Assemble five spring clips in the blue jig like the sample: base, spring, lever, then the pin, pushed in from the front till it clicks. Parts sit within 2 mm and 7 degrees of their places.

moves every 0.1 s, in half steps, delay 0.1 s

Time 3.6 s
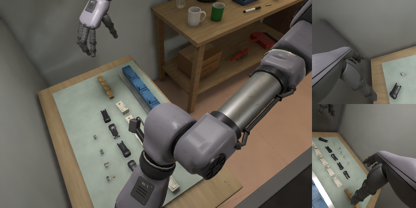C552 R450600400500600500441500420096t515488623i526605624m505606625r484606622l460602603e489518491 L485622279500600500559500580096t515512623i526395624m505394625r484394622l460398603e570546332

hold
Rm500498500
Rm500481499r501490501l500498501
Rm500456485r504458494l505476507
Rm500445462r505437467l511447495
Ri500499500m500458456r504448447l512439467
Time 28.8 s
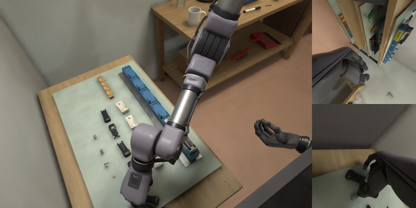C552 R483668293500600500465500406018t515523608i523570610m505544574r489540566l473538559e535589375 L593668358440460569551414494010t515466624i522441625m505441625r488440622l469439610e653592354

R509514503
R516528501
R514534500
R507530498
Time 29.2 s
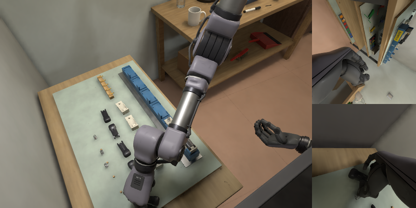C552 R485672293500600500464500407018t515523608i523570610m505544574r489540566l473538559e536589374 L593668358440460569551414494010t515466624i522441625m505441625r488440622l469439610e653592354

R503516500
R500504500499502501500
hold
R501502501500500500500
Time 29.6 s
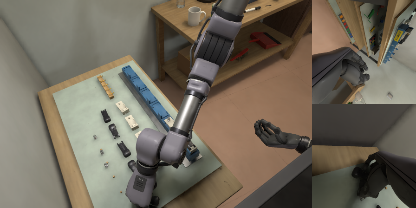C552 R485675293500600500464500407018t515523608i523570610m505544574r489540566l473538559e537589372 L593668358440460569551414494010t515466624i522441625m505441625r488440622l469439610e653592354

R500500500
hold
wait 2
Rt500504500i500496500
Rt500505500i499495500
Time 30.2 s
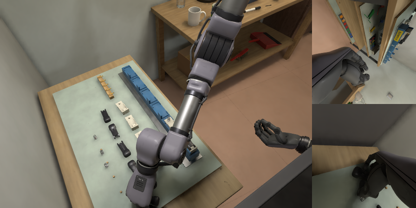C552 R485675293500600500464500407018t515523608i523570610m505544574r489540566l473538559e537589372 L593668358440460569551414494010t515466624i522441625m505441625r488440622l469439610e653592354

Ri499495500
Ri499495500
Ri499495500
Rt500498500i500498499
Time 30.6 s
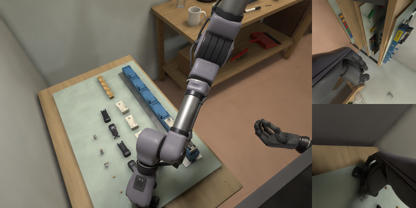C552 R485675293500600500464500407011t515528609i522564610m505544574r489540566l473538559e537589372 L593668358440460569551414494010t515466624i522441625m505441625r488440622l469439610e653592354

Rt501502498i500496497m500500498r500501498l500500499
Rt501506497i500494496m500500497r500500497l500500497
R500482500t501507497m500500497
R500450500t501509497i500492497m500500497r500500497
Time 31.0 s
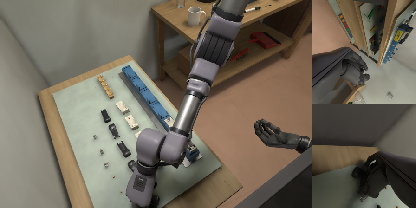C552 R485675293500600500464500407010t516528607i522562609m505544572r489540564l473538557e537589372 L593668358440460569551414494010t515466624i522441625m505441625r488440622l469439610e653592354

R503424514500488500500t501508498m500500497r500500497l500500498
R512412537500464500500m500500497l500500498
R522428558500440500500m500500497r500500497l500500498
R529462573499422499500m500500497l500501498
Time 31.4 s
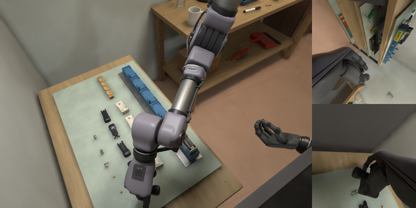C552 R487659298499600500480500402010t515528608i522562609m505544568r489540561l473538555e535590384 L593668358440460569551414494010t515466624i522441625m505441625r488440622l469439610e653592354

R534490580499412499500
R532500582499410499500m500500497r500501498l500501498
R534502583499410499500
R532502582499412496500
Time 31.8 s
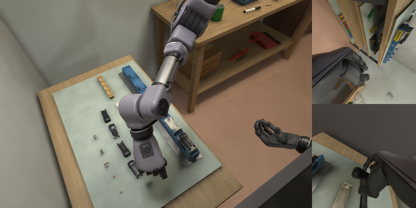C552 R494656317499600499549499413010t515528608i522562609m505544564r488541558l473539552e521582402 L593668358440460569551414494010t515466624i522441625m505441625r488440622l469439610e653592354

R531502583499412496500m500501499r500501498l500501499
R530500582500412497500
R532502584500410497500
R534502583500410497500
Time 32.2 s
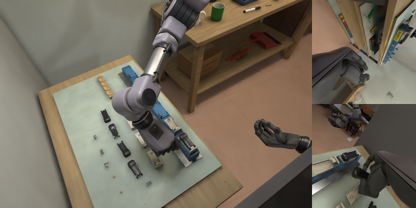C552 R501657334501600498591498459010t515528608i522562609m505545563r488542556l472540551e516579406 L593668358440460569551414494010t515466624i522441625m505441625r488440622l469439610e653592354

R532502582500412497500
R532502582500412497500
R528504575501422499500
R524506556503442497500
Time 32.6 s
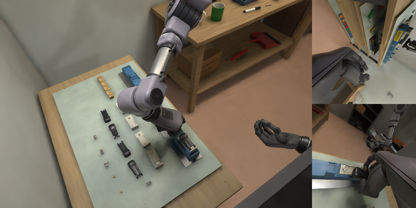C552 R507657351503600498598498519010t515528608i522562609m505545563r488542556l472540551e521581408 L593668358440460569551414494010t515466624i522441625m505441625r488440622l469439610e653592354

R513504535503462497500
R506502514501482499500
hold
hold
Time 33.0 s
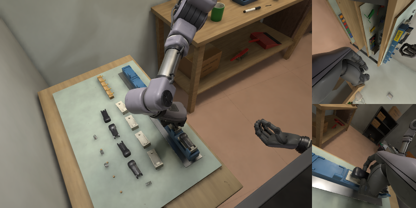C552 R509657356504600499593497536010t515528608i522562609m505545563r488542556l472540551e524582408 L593668358440460569551414494010t515466624i522441625m505441625r488440622l469439610e653592354

hold
R499512501500502506500
R500524503499504507500
R500526503497502506500
R500520500
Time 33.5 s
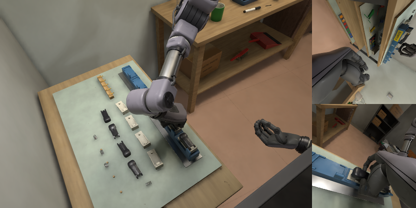C552 R509661356501600499594500534010t515528608i522562609m505545563r488542556l472540551e526583408 L593668358440460569551414494010t515466624i522441625m505441625r488440622l469439610e653592354

R500512500501500501500
hold
hold
hold
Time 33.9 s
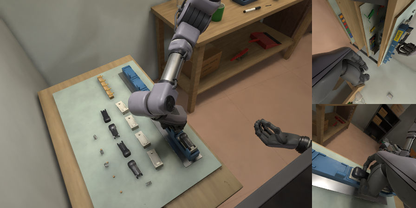C552 R509663356500600499594500535010t515528608i522562609m505545563r488542556l472540551e527584407 L593668358440460569551414494010t515466624i522441625m505441625r488440622l469439610e653592354

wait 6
Rt501506498i500494497r500501500
Rt500502499i500498499
Rt500499500i500501500r500499500
Rr500499500
Rt500499500i500501500
Rt500498500i500501500
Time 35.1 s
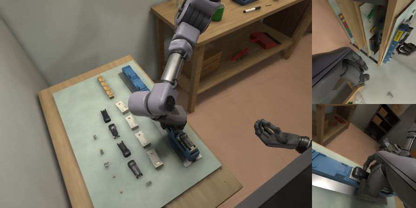C552 R509663356500600499594500534012t515527608i522563609m505545563r488542556l472540551e527584407 L593668358440460569551414494010t515466624i522441625m505441625r488440622l469439610e653592354

Rt500497500i500503500
Rt500497500
R500494500500502500500t500499500i500503500m500499503r500499502l500499502
R494468503500508500500t500501500m500500506r500499505l500499504
R489446509503520503500t501501501i500498501m500499511r500499510l501498508
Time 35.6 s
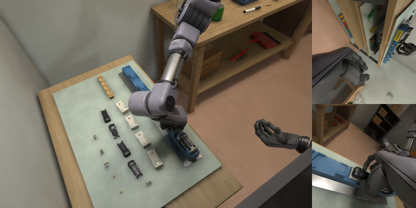C552 R509662356500600499594500534017t515524608i523566609m505544564r488541556l472539552e526584407 L593668358440460569551414494010t515466624i522441625m505441625r488440622l469439610e653592354

R475456520507550507500t501504500i500495500r500499508
R465482530513580510500t501505500
R458498535514594511500i499495500
R455502535512596514500
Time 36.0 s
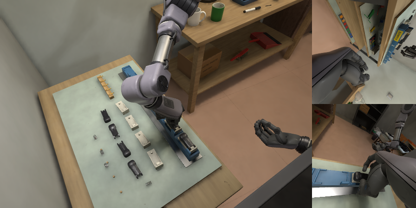C552 R504654360495600506600505501011t516527608i522563610m505543574r489540566l473537559e515573419 L593668358440460569551414494010t515466624i522441625m505441625r488440622l469439610e653592354

R455504535507596515500t500502500
R455504537506594517500
R454504539505594518500t499502501
R455504537502594521500t500499500i500499499
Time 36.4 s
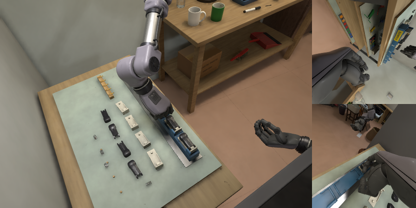C552 R495655368493598518576517437006t516530608i522560610m505543575r489540566l473537560e506556431 L593668358440460569551414494010t515466624i522441625m505441625r488440622l469439610e653592354

R457504536500592523500t500502499i500497498m500500499l500500499
R461504532496584521500t500501500i500499500l500501500
R461504532493578521500t500502500i500499500
R465502533493574521500t500504499i500498499m500500499r500500499l500500499
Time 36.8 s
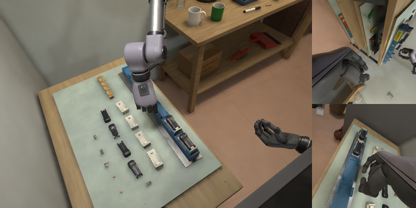C552 R486655375493597524518525405004t516532608i522558609m505543574r489540566l473537559e506547440 L593668358440460569551414494010t515466624i522441625m505441625r488440622l469439610e653592354

R467502532493572521500t500502500i500501500m500500501r500500501l500499500
R465504530490572521500m500500501
R467506532490572521500r500500501l500500501
R465506533489576523500
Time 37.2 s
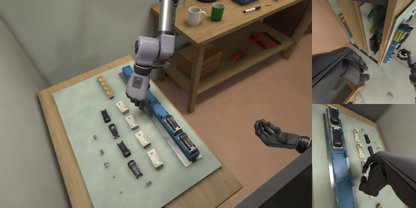C552 R478656382492597523463519409002t516534608i522558609m505543574r489540566l473537559e516549447 L593668358440460569551414494010t515466624i522441625m505441625r488440622l469439610e653592354

R460504536485586524500
R457504539482592524500
R454504542481594523500
R454504539481594520500
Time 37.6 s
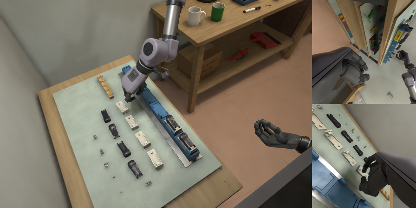C552 R470656389490598519416502446002t516534608i522559609m505543574r489540566l473537560e523555448 L593668358440460569551414494010t515466624i522441625m505441625r488440622l469439610e653592354

R455502540479594519500
R455502540480594517500
R454504542482594513500
R453504540482598510500
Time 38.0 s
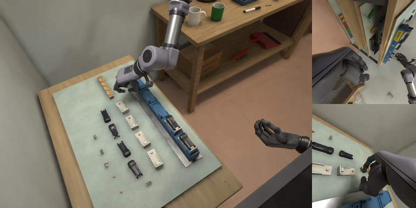C552 R460657397487599511402486512002t516534608i522559609m505543574r489540566l473537560e526562443 L593668358440460569551414494010t515466624i522441625m505441625r488440622l469439610e653592354

R455502540482596507500
R457508539483594506500
R455520540483596503500
R464534532484580502500
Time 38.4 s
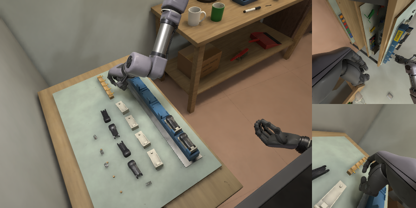C552 R450658405487599506433487573002t516534608i522559609m505543574r489540566l473538560e520567433 L593668358440460569551414494010t515466624i522441625m505441625r488440622l469439610e653592354

R480548517492546500500
R496550507497518500500
R503530500
hold
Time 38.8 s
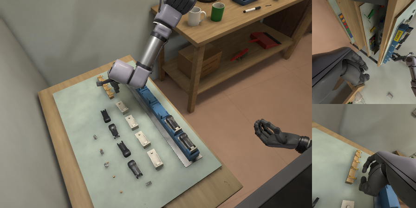C552 R445667410488599502467494594002t516534608i522559609m505543574r489540566l473538560e517574420 L593668358440460569551414494010t515466624i522441625m505441625r488440622l469439610e653592354

hold
hold
R491508492501500499500
R484516485
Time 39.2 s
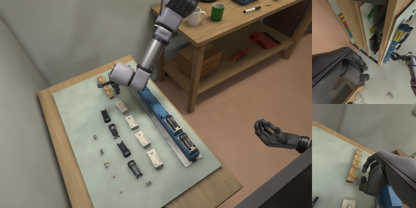C552 R445668410488599503467493594002t516534608i522559609m505543574r489540566l473538560e517574419 L593668358440460569551414494010t515466624i522441625m505441625r488440622l469439610e653592354

R487518485
R496516496
R500510503
hold
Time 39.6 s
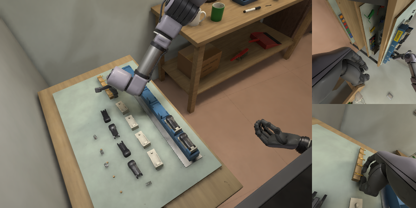C552 R443671407489599503467493594002t516534608i522559609m505543574r489540566l473538560e517577411 L593668358440460569551414494010t515466624i522441625m505441625r488440622l469439610e653592354

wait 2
Rt500502500i500499500
Rt500505500i500496500
hold
Rt500504500i500496500
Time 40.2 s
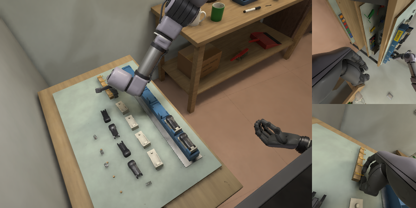C552 R443672407488599503467493594000t516537608i522557609m505543574r489540566l473538560e517578411 L593668358440460569551414494010t515466624i522441625m505441625r488440622l469439610e653592354

Rt500503500i500496500
Rt500503500i500496500
Rt500499500i500499500
R500494500t501502498i500498498m500500499r500500499l500500499
